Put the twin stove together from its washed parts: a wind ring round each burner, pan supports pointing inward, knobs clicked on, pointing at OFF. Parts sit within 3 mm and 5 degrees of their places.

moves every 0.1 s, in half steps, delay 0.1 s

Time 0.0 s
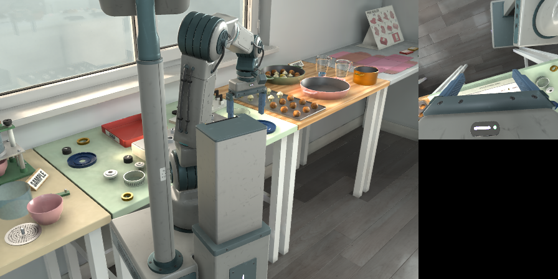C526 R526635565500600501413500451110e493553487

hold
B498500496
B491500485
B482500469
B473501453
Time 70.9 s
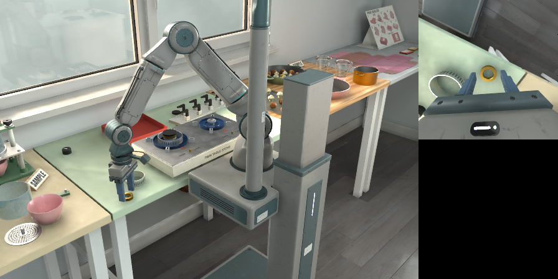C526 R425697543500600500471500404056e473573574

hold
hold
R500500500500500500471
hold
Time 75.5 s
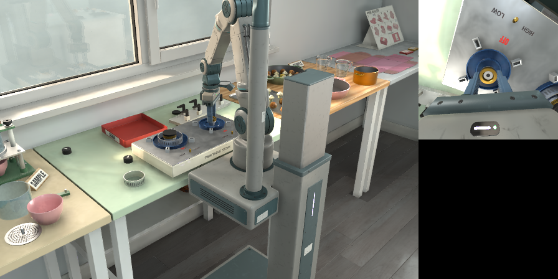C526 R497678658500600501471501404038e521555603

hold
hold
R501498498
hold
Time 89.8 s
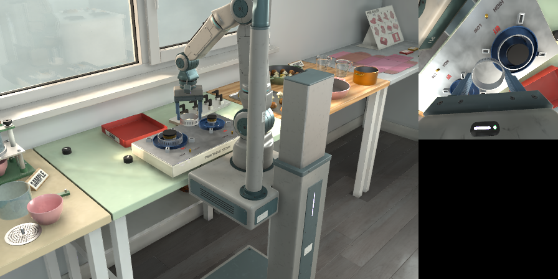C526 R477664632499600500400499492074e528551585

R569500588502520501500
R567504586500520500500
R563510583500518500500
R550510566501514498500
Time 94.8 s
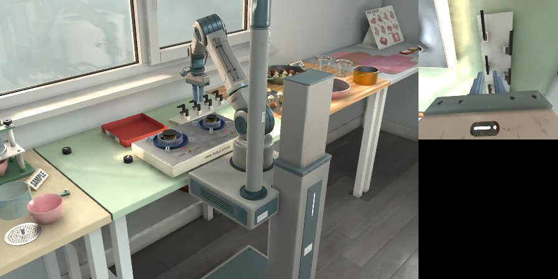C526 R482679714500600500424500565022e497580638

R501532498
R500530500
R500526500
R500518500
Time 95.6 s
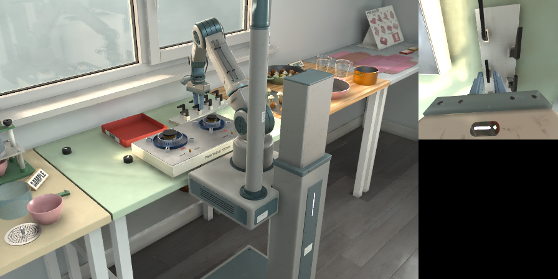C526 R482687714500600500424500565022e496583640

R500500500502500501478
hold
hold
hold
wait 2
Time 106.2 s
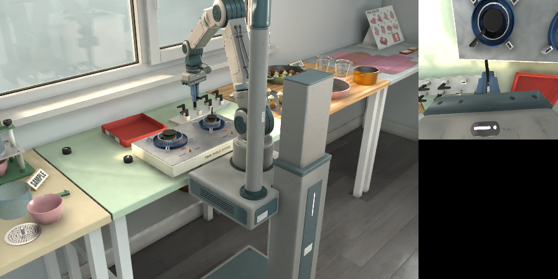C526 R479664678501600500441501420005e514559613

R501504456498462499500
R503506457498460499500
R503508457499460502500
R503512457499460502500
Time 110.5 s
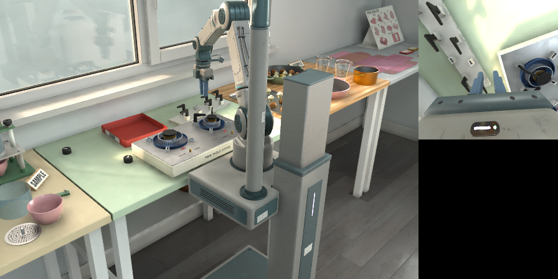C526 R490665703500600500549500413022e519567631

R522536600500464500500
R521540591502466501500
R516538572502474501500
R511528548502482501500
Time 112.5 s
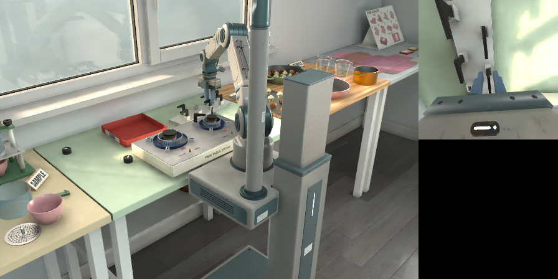C526 R496687730500600500576500435022e520589655

R501500498500498500478
hold
R500500500
hold
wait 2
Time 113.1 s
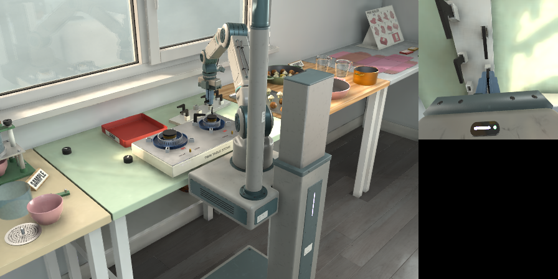C526 R496687730500600500576500435005e521589655

R500478500e493490492
R500456500
R500434497500502500500
R504428488500506500500
R513436457500516500500
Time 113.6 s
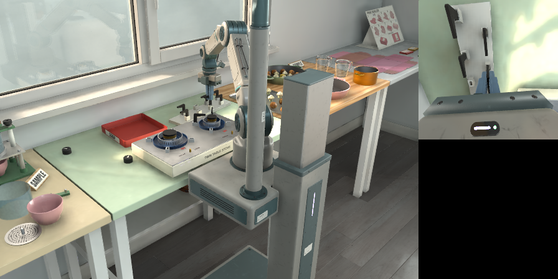C526 R496679729500600500576500435005e520586653

R522450419500528500500
R527462395500536500500
R528468391499540502500
R528476391499540502500
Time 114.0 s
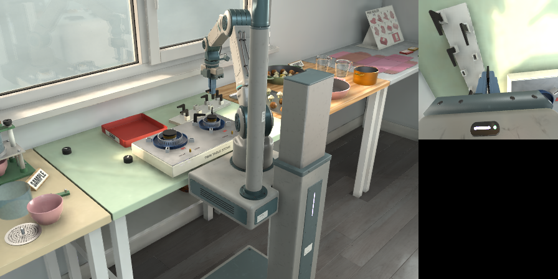C526 R499668715500600501564501423005e522572639

R529482389497540500500
R528488388497540500500
R528492388499540502500
R529498389500538500500
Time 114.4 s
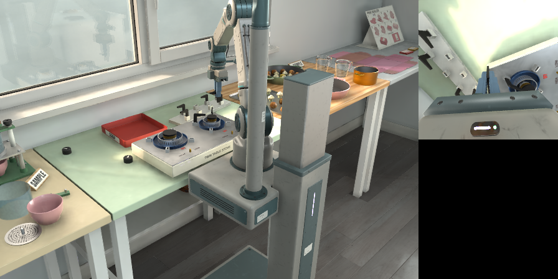C526 R506665690498600500536501407005e526558616

R529502389500538500500
R527512392497538500500
R526520399499538502500
R521522420499530502500
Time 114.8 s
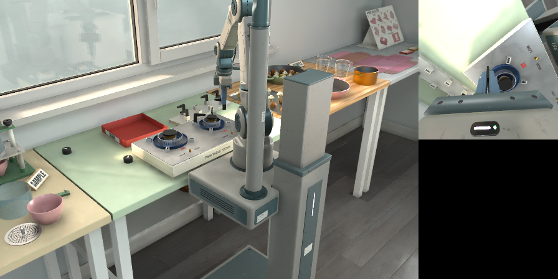C526 R511665670498600501512501401005e529554602

R514518442500520500500
R506510472498510499500
hold
R500500500
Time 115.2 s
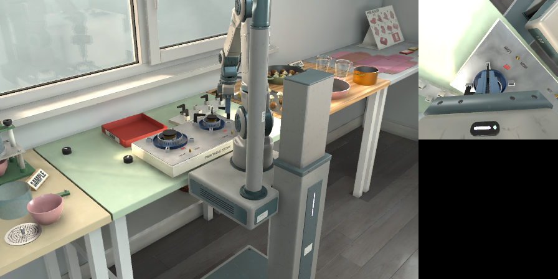C526 R514669657497600501496501400005e531552593

hold
R500502500
R500512503
R502524504
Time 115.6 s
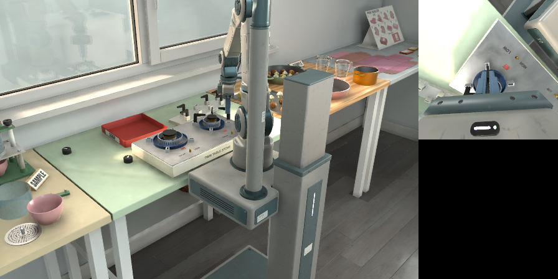C526 R514670657497600501496501400005e531552594

R500524503
R500520500
R498520499
R500520500
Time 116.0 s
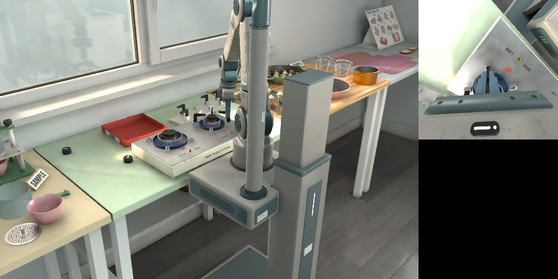C526 R514675657497600501496501400005e530553598

R500514500
hold
hold
hold
R500502500500500500513
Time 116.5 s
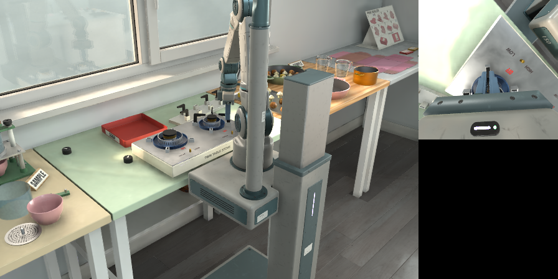C526 R514677657498600501496501400005e529553600

hold
hold
hold
hold
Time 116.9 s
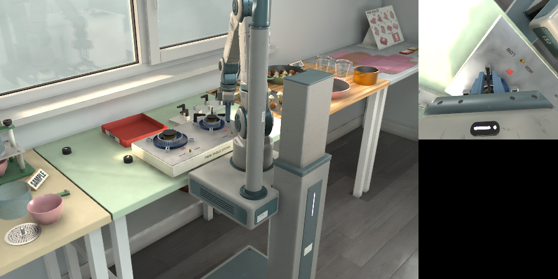C526 R514677657498600501496501400018e529553600

hold
R500478500
R500458503
R499442514500496500500
R497442533498490499500
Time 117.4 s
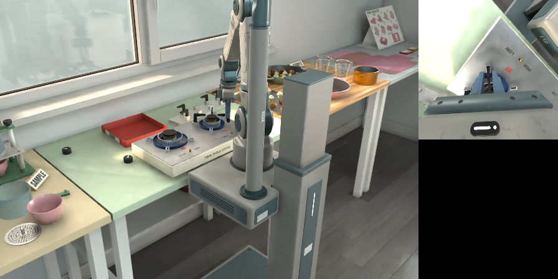C526 R514671658497600501496501400018e530552595

R496458568498480499500
R496478595500472500504
R494492614500468500500
R493496615500466500500
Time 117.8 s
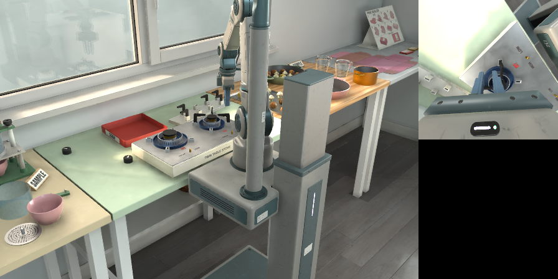C526 R513664673498600500511500401022e529554606

R494502614500466500500
R495506612501468498500
R494510614501468498500
R492512612503466500500
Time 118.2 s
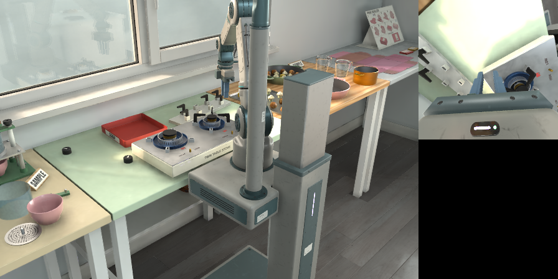C526 R512664694499600499532500405022e527560620

R492516612502466501500
R494518611500468500500
R494522611501468498500
R494528611503468500500
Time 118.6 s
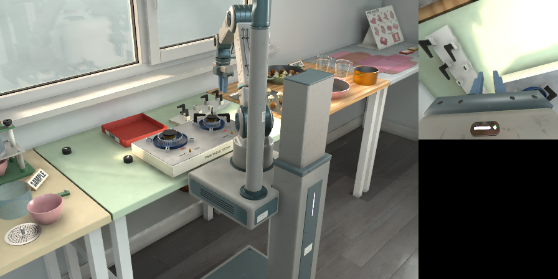C526 R511667720499600499556499417022e526576644

R494534606503468500500
R495538599502472501500
R495534579502478501500
R496526555503484500500
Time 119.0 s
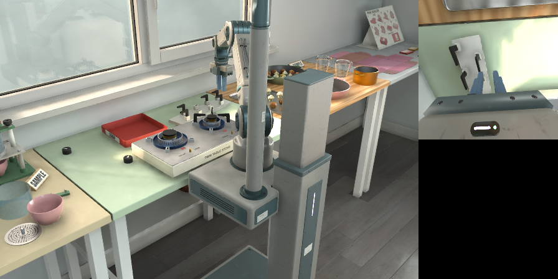C526 R510673739500600499571500430022e526590656

R497512528
hold
R502498501500500500500
hold
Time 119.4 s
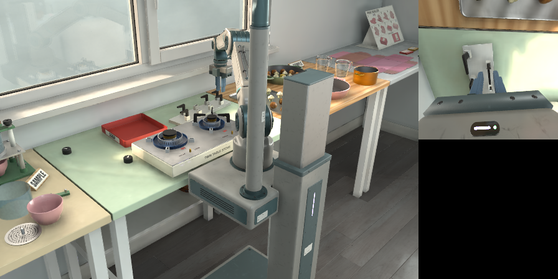C526 R509677746500600500576500435022e525598662

R500500500
R498502499
R498512499
R501524498
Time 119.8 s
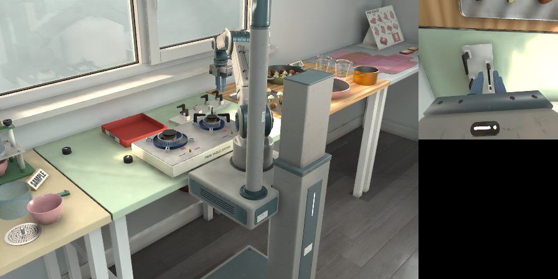C526 R510677746500600500576500435022e525598662

R501532498
R501532498
R500530500
R500528500
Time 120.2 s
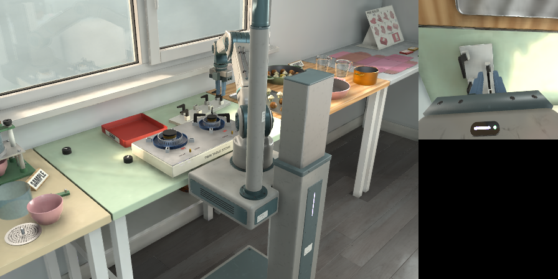C526 R510682746500600500576500435022e525600663

R500520500
R500512500
hold
hold
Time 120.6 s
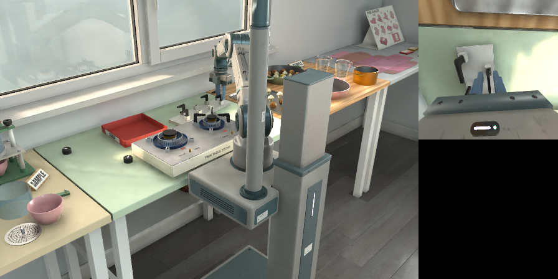C526 R510687746500600500576500435022e525602664

R500500500500500500478
hold
hold
hold
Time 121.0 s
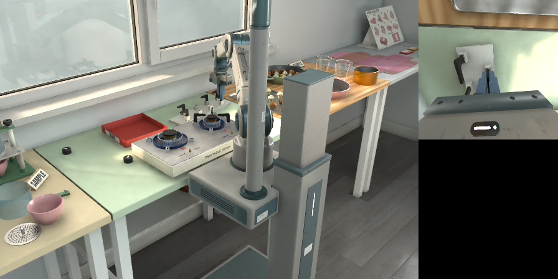C526 R510687746500600500576500435005e525602664

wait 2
R501480498
R500456497
R500434497502502501500
R499430492500506500500
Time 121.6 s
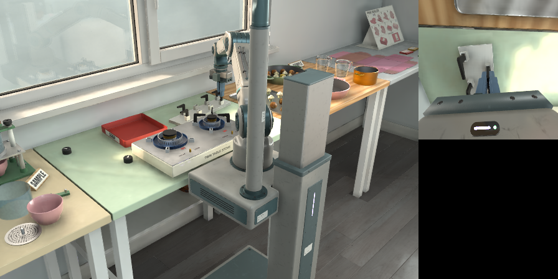C526 R510679746500600500576500435005e525598662

R498446473500518500500
R492466454500530500500
R492480444500538500500
R494484442498540499500
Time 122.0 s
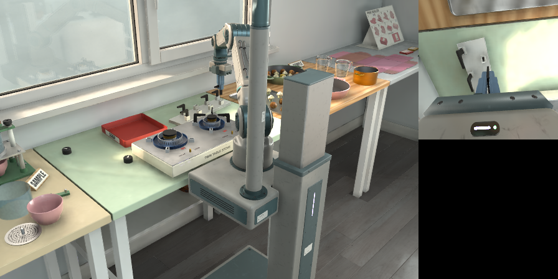C526 R509671739500600501565501424005e525591657

R494486442498540499500
R492484441500538500500
R492484441500538500500
R494484442499538502500
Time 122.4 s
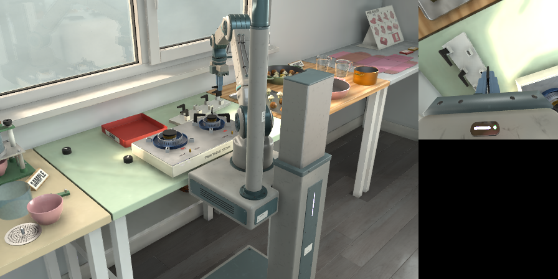C526 R507668726500600500538500407005e523578645

R492486441499538502500
R494486442500540500500
R492484441500540500500
R494484442498538499500
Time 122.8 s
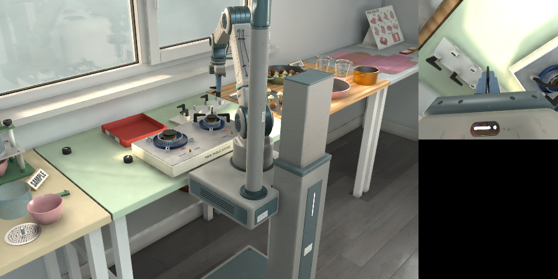C526 R506666715499600501514501401005e522571638

R494486442498538499500
R494486442500540500500
R492486441500540500500
R492486441500538500500
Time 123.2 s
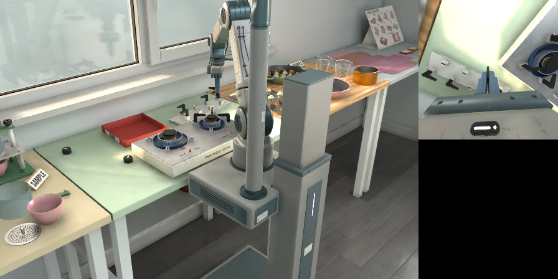C526 R504663703499600501485500401005e521565628

R494486442499538502500
R494486442499538502500
R494486442500538500500
R491486443500538500500
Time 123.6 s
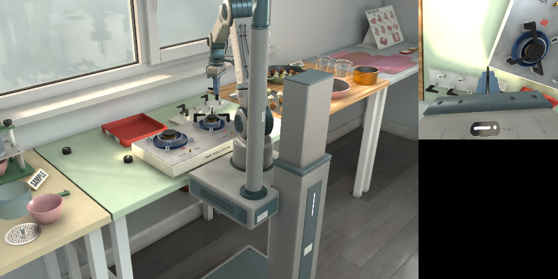C526 R503660689498600501456500410005e521558615

R492488444500540500500
R494490442500540500500
R494494442500538500500
R494494442500538500500
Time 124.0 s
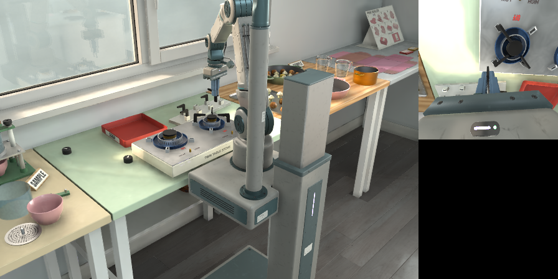C526 R501658679498600502435500424005e523555607

R494496442500540500500
R494498442500540500500
R492502444500538500500
R492506444500538500500
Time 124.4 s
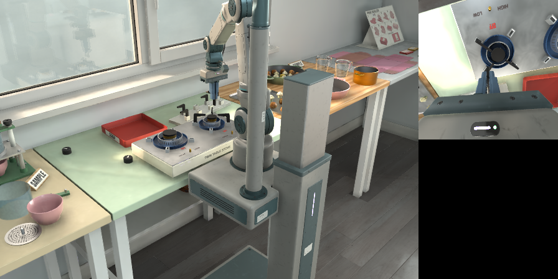C526 R500658666499600503415500448005e527552595

R494510442500540500500
R494512442500540500500
R494518442500540500500
R494526442500538500500
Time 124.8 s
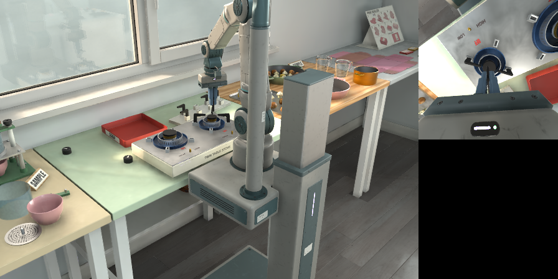C526 R498661654499600503403500474005e530551588

R494534442500538500500
R494538445500536500500
R495532456500530500500
R496524469499522502500
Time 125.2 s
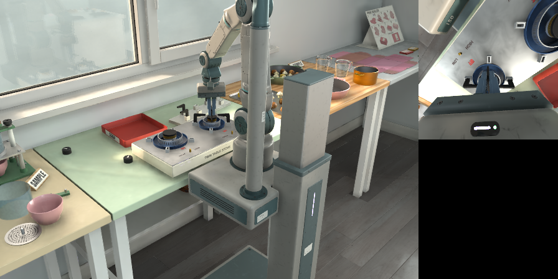C526 R497668643500600503400500499005e531551585

R497512485
hold
hold
hold
R501512498
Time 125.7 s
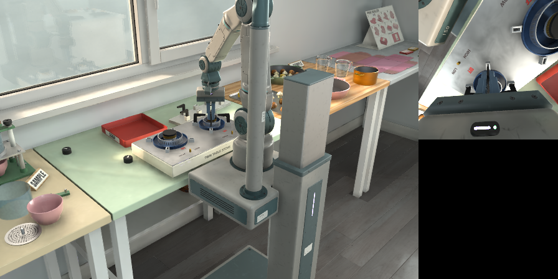C526 R496669641499600503400499504005e531551585

R501522498
R500524500
R500520500
R502520501
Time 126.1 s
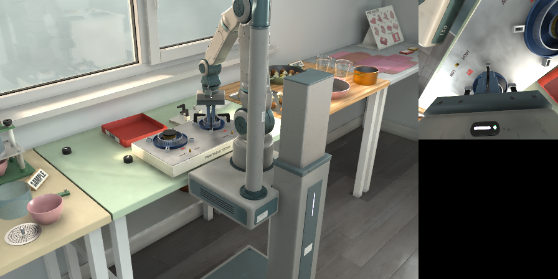C526 R497674641500600503400499504005e529551588

R502520501
R500512500
R501504498
hold
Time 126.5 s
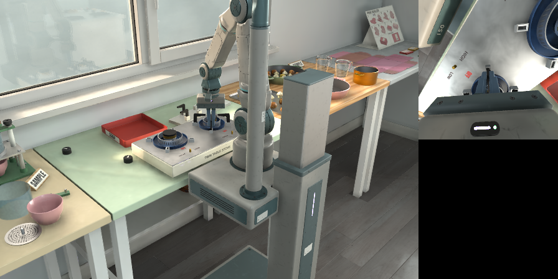C526 R497677641499600502400499504005e527552590

hold
R500500500500500500513
hold
hold
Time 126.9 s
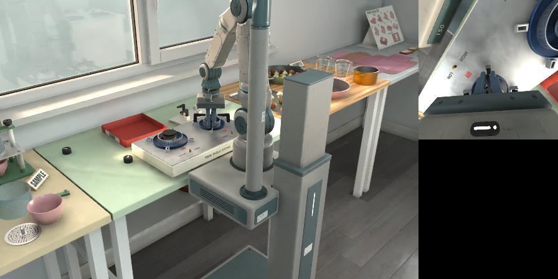C526 R497677641499600503400499504018e527552590

hold
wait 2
R502480501
R499460504500502500500
R491448518500506500500
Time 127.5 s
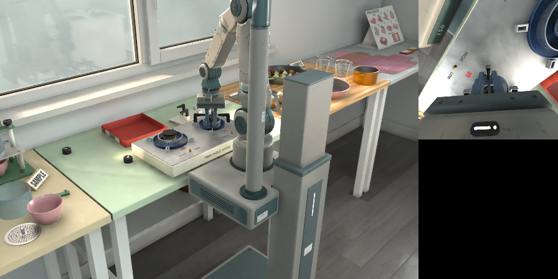C526 R497674641499600503400499504018e529551587

R481450538498512499500
R468462566498522499500
R457478586498530499504
R452494596500532500500
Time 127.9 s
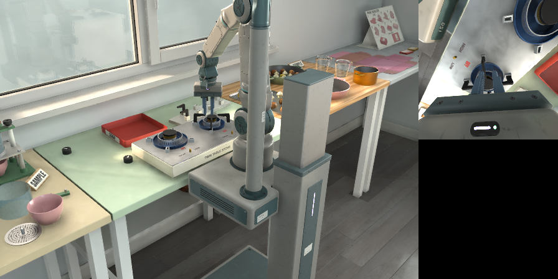C526 R493665648500600502401500513018e528551589

R451504598500532500500
R452508596500534500500
R451514598500534500500
R452520596500532500500
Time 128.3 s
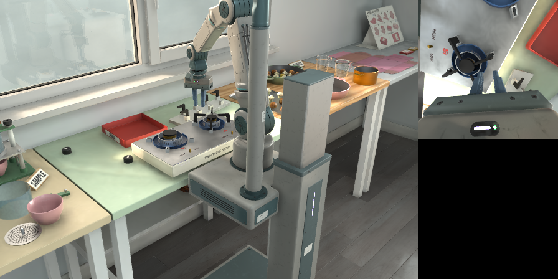C526 R482665671501600501408500539022e514558609

R453526595499530502500
R455536589499530502500
R460542583502528501500
R467538563502522501500
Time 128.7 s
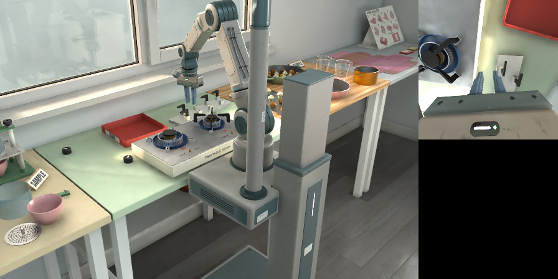C526 R472672690500600499419501558022e503568625

R477528543502514501500
R490516523
hold
hold
